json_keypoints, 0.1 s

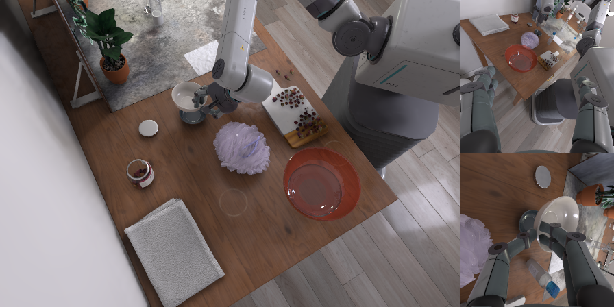R 394 -614 136, -10 -57 -82, -43 -72 55, 0, tips 0 -7 144, 12 9 146, -12 8 146. L 518 84 401, -21 -81 -55, -95 4 30, 126, tips 0 75 145, 12 -74 147, -12 -74 147. Camera 887 -451 950, -41 -5 -91, -26 96 6
{"right": {"points": [406.1, -546.2, 233.7, 398.3, -607.3, 130.3, 389.8, -621.6, 141.3], "thumb": [0.0, -7.3, 143.8], "index": [11.5, 8.5, 146.3], "middle": [-11.5, 8.1, 146.2]}, "left": {"points": [543.3, 181.7, 466.9, 448.4, 87.8, 423.1, 587.7, 81.2, 379.4], "thumb": [0.0, 75.2, 145.4], "index": [11.5, -74.1, 146.5], "middle": [-11.5, -74.1, 146.5]}}

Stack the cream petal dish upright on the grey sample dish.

{"right": {"points": [386.1, -544.5, 228.2, 377.9, -601.2, 122.3, 372.8, -617.2, 133.2], "thumb": [0.0, 20.4, 125.0], "index": [11.5, -16.4, 132.5], "middle": [-11.5, -16.3, 132.2]}, "left": {"points": [542.9, 181.7, 466.8, 448.2, 87.6, 423.0, 587.5, 81.1, 379.4]}}
